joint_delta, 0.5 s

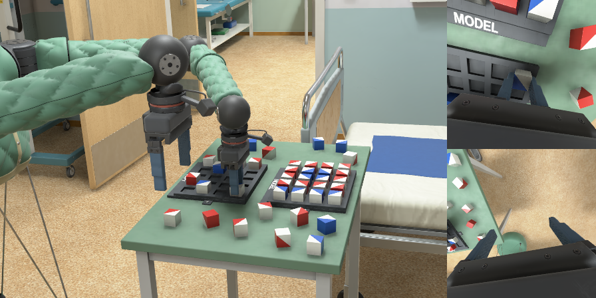R joints 101 52 -88 89 -84 100 -142, 847 -374 269, 0 0 -100, 0 -100 0, 110. L joints 88 32 -96 94 88 -83 62, 825 80 35, 0 0 -100, 0 -100 0, 31. Torso joints 536. Camera 1277 -1334 695, -30 89 -35, 95 30 -5

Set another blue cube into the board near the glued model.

L500501500500500500499515
